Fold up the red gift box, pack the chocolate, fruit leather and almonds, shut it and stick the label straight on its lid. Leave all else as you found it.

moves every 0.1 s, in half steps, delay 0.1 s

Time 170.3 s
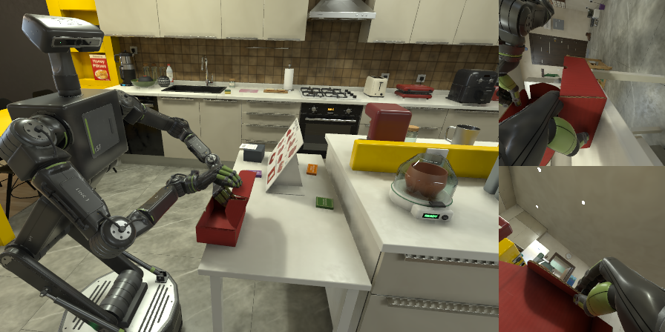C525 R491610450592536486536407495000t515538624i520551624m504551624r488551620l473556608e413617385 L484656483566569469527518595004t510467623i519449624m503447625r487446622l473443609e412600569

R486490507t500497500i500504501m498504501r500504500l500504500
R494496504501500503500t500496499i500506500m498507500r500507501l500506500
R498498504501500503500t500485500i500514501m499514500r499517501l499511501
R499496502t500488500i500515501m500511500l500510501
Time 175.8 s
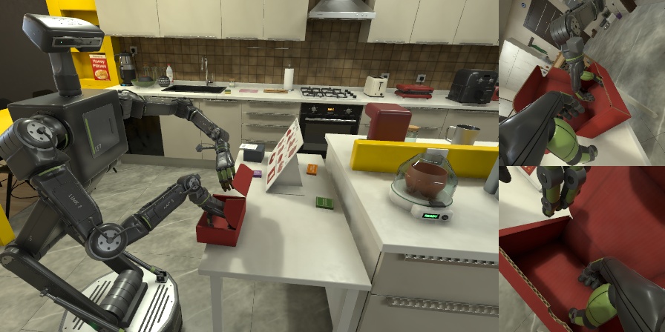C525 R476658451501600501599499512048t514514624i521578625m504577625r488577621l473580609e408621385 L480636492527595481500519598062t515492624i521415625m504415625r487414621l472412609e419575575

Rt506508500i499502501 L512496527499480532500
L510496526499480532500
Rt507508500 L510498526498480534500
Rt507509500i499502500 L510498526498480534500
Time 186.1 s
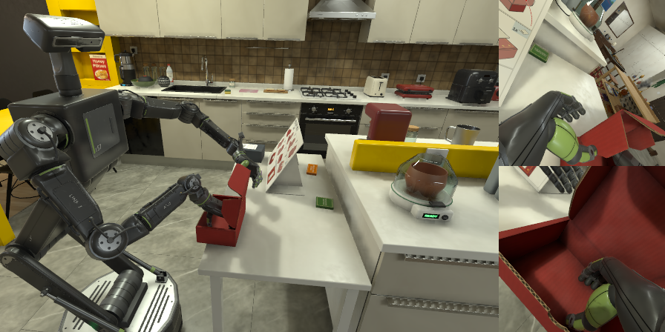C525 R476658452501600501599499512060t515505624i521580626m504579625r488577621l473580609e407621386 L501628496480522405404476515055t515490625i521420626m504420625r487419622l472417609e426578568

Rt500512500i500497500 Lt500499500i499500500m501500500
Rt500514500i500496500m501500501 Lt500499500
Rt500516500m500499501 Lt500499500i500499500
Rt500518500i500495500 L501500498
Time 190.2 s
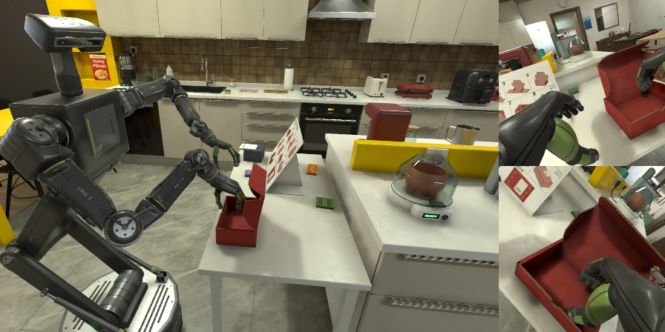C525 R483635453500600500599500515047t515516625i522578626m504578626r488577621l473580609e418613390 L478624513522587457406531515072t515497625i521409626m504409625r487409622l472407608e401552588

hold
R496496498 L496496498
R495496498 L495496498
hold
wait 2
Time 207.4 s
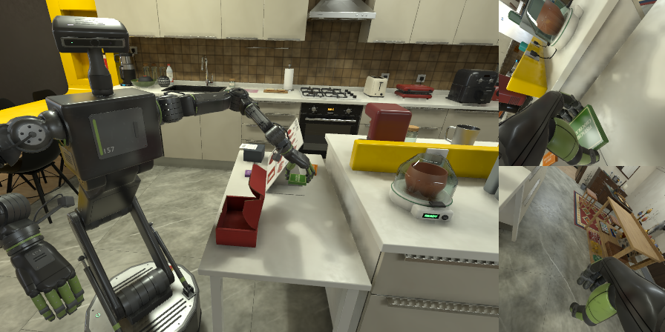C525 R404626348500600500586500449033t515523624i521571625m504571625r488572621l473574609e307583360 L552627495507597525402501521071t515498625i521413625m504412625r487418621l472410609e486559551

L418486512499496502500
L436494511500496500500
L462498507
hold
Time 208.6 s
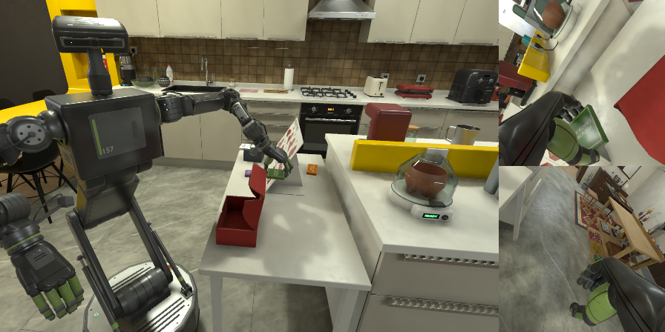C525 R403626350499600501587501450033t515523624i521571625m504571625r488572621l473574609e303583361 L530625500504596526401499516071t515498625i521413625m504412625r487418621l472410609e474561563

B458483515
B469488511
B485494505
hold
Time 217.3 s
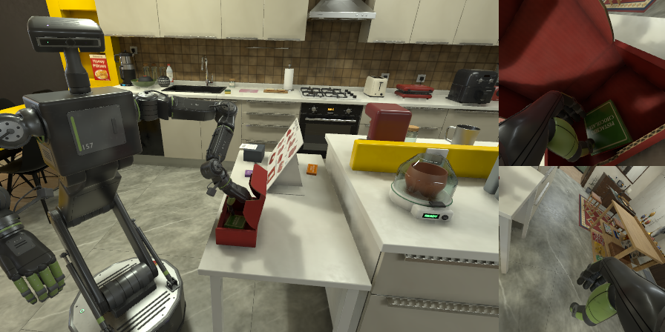C525 R388626357500600501589500454033t515523624i521571625m504571625r488572621l473574609e290584364 L494654467501599513400500510040t515481624i521427625m504426625r487426622l472424609e476570530

hold
Li500499500
Li500499500
hold
L501486498502500501500
L499460493504500500500
L497430486509500500500
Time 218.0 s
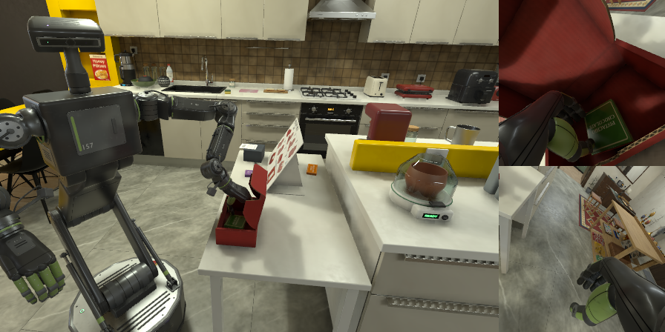C525 R388626357500600501589500454033t515523624i521571625m504571625r488572621l473574609e290584364 L494653467501599514400500510040t515481624i521426625m504426625r487426622l472424609e476569530

L496412485512500499500e506458485
L475418493513502499500t500511500i500489500m500489500r500488500l500488500
L439440510514500497500
L430460539512506499500t500510500i500491500m500491500
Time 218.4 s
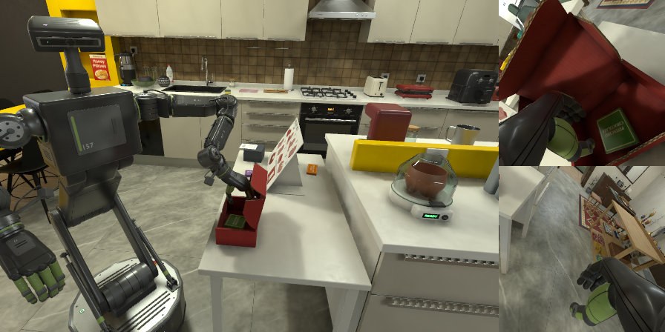C525 R388626357500600501589500454033t515523624i521571625m504571625r488572621l473574609e290583364 L490636465502597523401499510052t515486624i521419625m504420626r487419622l472415610e477561527

L452474575504518502500t500509500i500492500m500492500r500493500l500495499
L475480603498528505500l500495499
L486482616495534507500r500496500
L495486611495536507500t500505500i500496500m500495500r500495500l500496498
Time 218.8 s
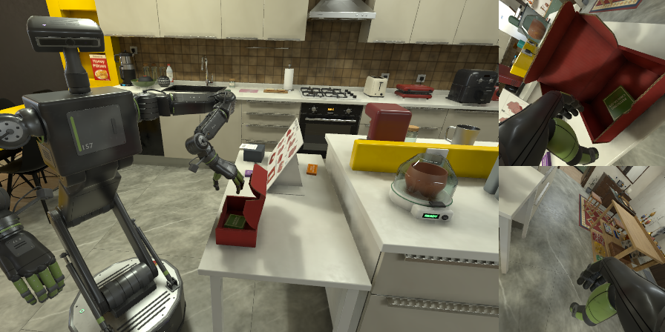C525 R388626357500600501589500454033t515523624i521571625m504571625r488572621l473574609e290583364 L481631479504597525402499522071t515496624i521410625m504411626r487410622l472408608e472560543

L504490600495536507500
L511494590495536507500
L519498582495538507500e367520599
L523502578495538507500
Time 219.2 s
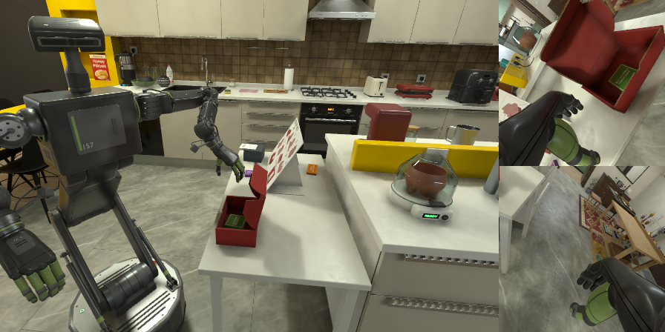C525 R388626358500600500589500454033t515523624i521571625m504571625r488572621l473574609e290583364 L481629500506598519412496547080t515501624i521406625m504406626r487406622l473407608e447562577

L524502576495538507500
L525502577495538507500
L526502575495540507500
L528502576496540505500e461490514
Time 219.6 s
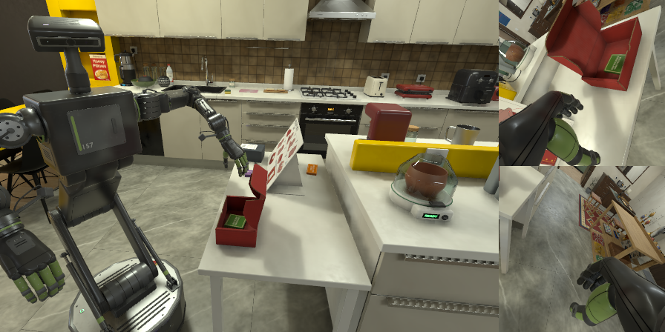C525 R388626358500600500589500454033t515523624i521571625m504571625r488572621l473574609e290583364 L486629517505599514429494570080t515501624i521406625m504406626r487405622l473407608e425563588

L530506576496538505500e477500507
L532510577496538505500e493512501
L536516577495540507500e511522496
L539520576493540506500
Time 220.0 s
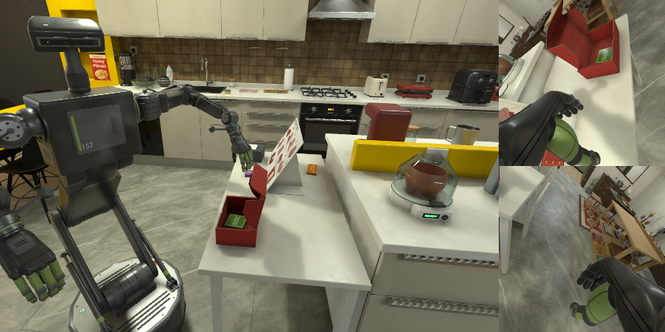C525 R388626358500600500589500454033t515523624i521571625m504571625r488572621l473574609e290583364 L492631534505599510452494587080t515501624i521406625m504406626r487405622l473407608e420563590

L541520577494540504500
L540520579496540505500
L540520579498540505500
L540520574498536505500
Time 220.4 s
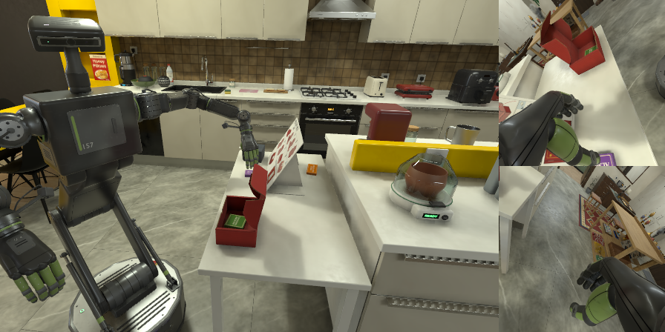C525 R388626358500600500589500454033t515523624i521571625m504571625r488572621l473574609e290583364 L501637553502600503483498599080t515501624i521406625m504406626r487405622l473407608e432567585

L536518568496532505500
L528510551497524501500
L515500526
L501498507503502499500
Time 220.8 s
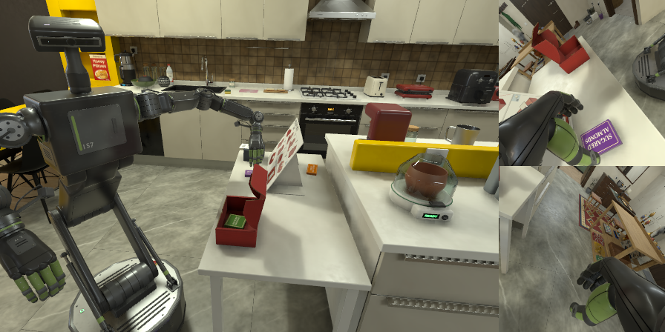C525 R388626358500600500589500454033t515523624i521571625m504571625r488572621l473574609e290583364 L507640565499600499503501600080t515501624i521406625m504406626r487405622l473407608e445565578

hold
hold
hold
L501498498
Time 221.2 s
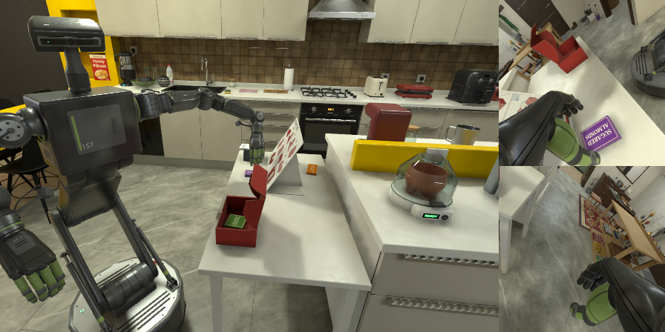C525 R388626358500600500589500454033t515523624i521571625m504571625r488572621l473574609e290583364 L508640566500600500504500600080t515501624i521406625m504406626r487405622l473407608e446564577

L502498496
L500498496
hold
hold
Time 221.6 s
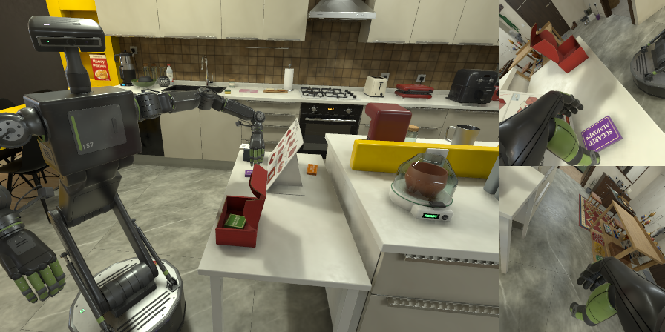C525 R388626358500600500589500454033t515523624i521571625m504571625r488572621l473574609e290583364 L508640565500600500504500600080t515501624i521406625m504406626r487405622l473407608e446564577

hold
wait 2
L499498497e508490497
Re497496501 Le509486493
hold
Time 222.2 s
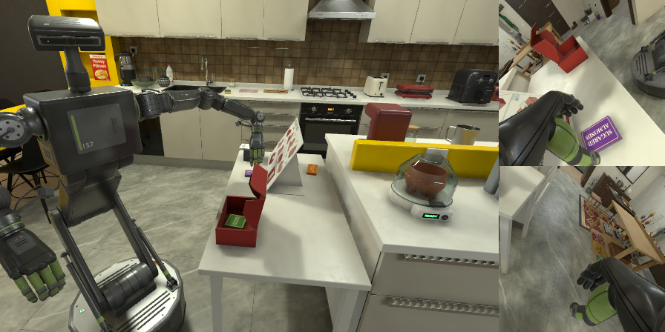C525 R388625358500600500589500454033t515523624i521571625m504571625r488572621l473574609e290583364 L508640565500600500504500600080t515501624i521406625m504406626r487405622l473407608e447563577

L498500499
Re501500498 Le506492496
hold
L497500497
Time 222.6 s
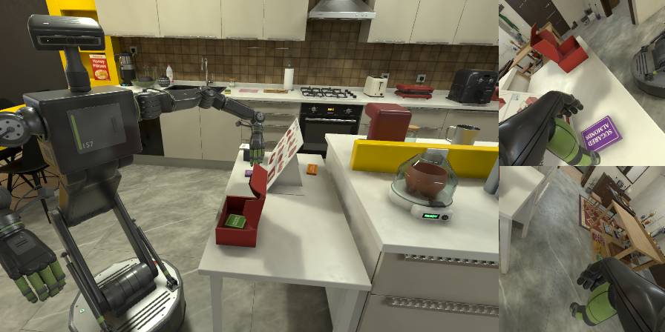C525 R388626358500600500589500454033t515523624i521571625m504571625r488572621l473574609e290583364 L508640566500600501504499600080t515501624i521406625m504406626r487405622l473407608e447562576

Re500500500 Le506492496
L498498499500500500500
hold
hold
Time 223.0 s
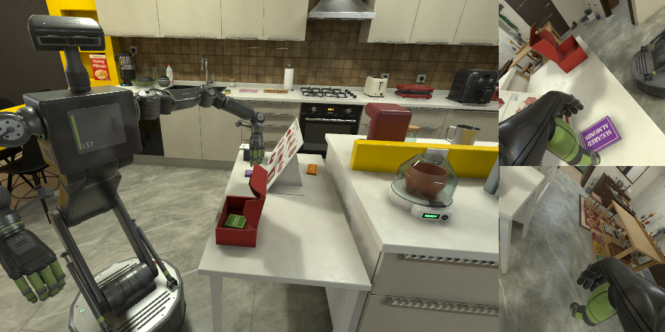C525 R388626358500600500589500454033t515523624i521571625m504571625r488572621l473574609e290583364 L508640565500600501504499600080t515501624i521406625m504406626r487405622l473407608e448561576

Le507494494
Re501500498 L498500499e507492494
L496500498499500502500e507492494
Re501498498 Le507492494
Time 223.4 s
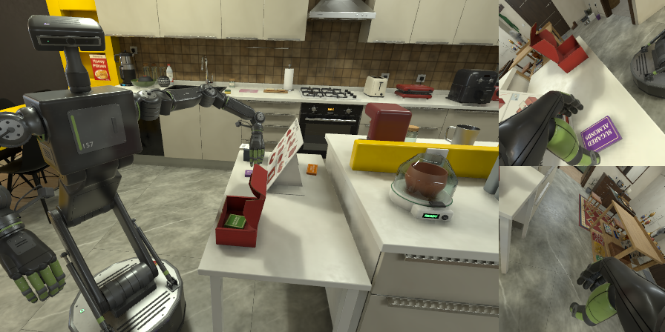C525 R388626358500600500589500454033t515523624i521571625m504571625r488572621l473574609e290583364 L508640566500600501504499600080t515501624i521406625m504406626r487405622l473407608e448560576

L498498499
hold
hold
Le503492499
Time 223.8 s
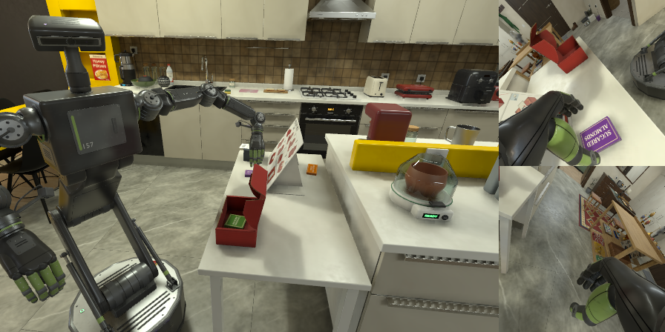C525 R388626358500600500589500454033t515523624i521571625m504571625r488572621l473574609e290583364 L508640565499600500504500600080t515501624i521406625m504406626r487405622l473407608e449559575

Re498500499 L497498501e504490495
Le506486496
hold
L498508499
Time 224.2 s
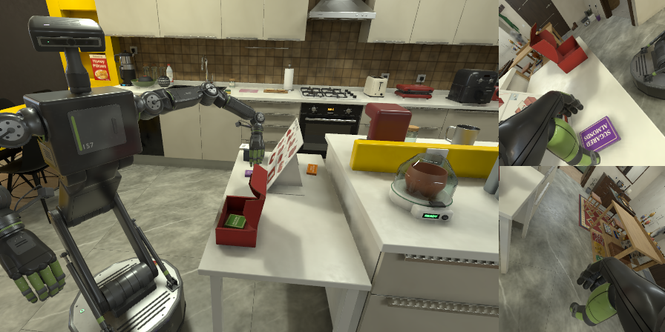C525 R388626358500600500589500454033t515523624i521571625m504571625r488572621l473574609e290583364 L508640565499600501505499600080t515501624i521406625m504406626r487405622l473407608e450558574

L494538499
L491564500
L493568501500498500500
L496558500
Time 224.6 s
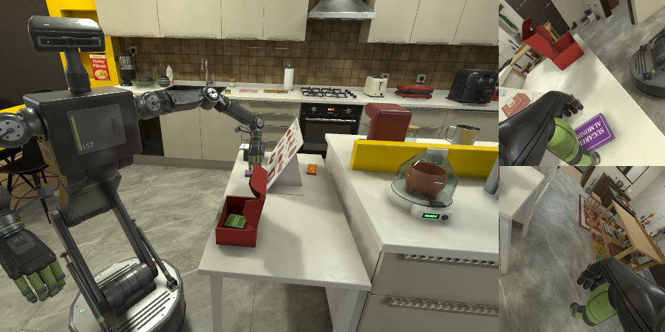C525 R388626358500600500589500454033t515523624i521571625m504571625r488572621l473574609e290583364 L507651566499600500504500600080t515501624i521406625m504406626r487405622l473407608e452565572

L496542500e501540494
L498526499
L497510501
hold
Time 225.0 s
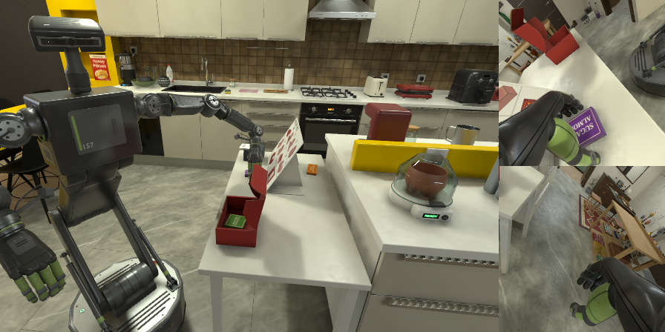C525 R388626358500600500589500454033t515523624i521571625m504571625r488572621l473574609e290583364 L507658566499600500504500600080t515501624i521406625m504406625r487405622l473407608e452572571

Lm500499500
hold
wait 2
Le494508504
hold
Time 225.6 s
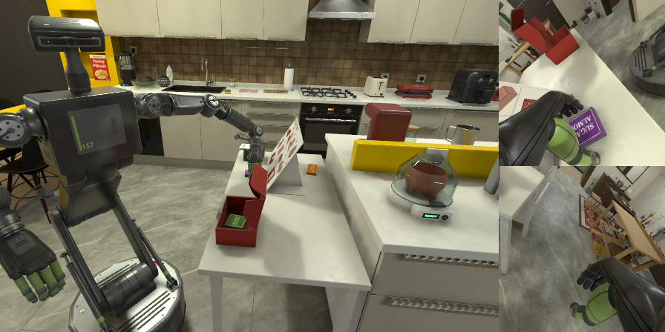C525 R388626358500600500589500454033t515523624i521571625m504571625r488572621l473574609e290583364 L507658566500600500504500600080t515501624i521406625m504406625r487405622l473407608e452571571

L497500501e491510505
Le491512505
hold
Le491512505
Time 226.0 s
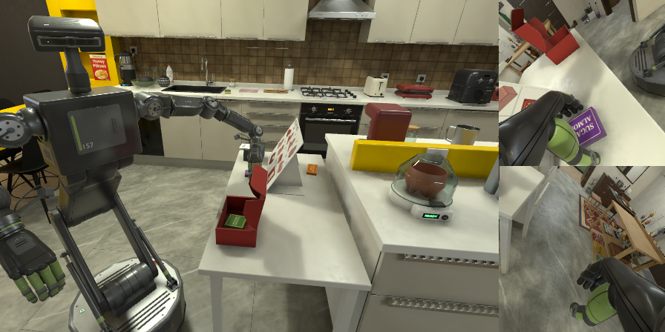C525 R388626358500600500589500454033t515523624i521571625m504571625r488572621l473574609e290583364 L507658566500600500504500600081t515501624i521406625m504405625r487405622l473407608e450574572

Lm501501500e487518505
Le487520505
Le488520503
Le488522503
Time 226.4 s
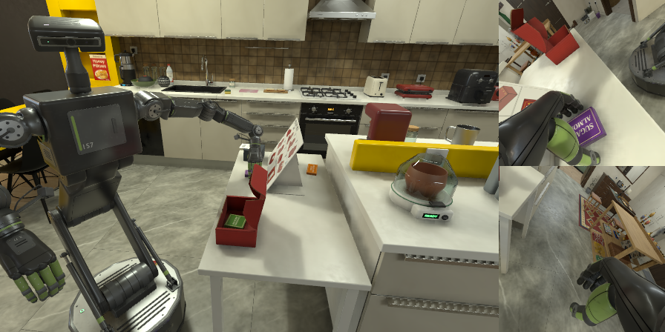C525 R388626358500600500589500454033t515523624i521571625m504571625r488572621l473574609e290583364 L507658565500600500504500600080t515501624i521406625m504405625r487405622l473407608e448577573

Le488524501
Le489526500
Le487528499
Le488530497
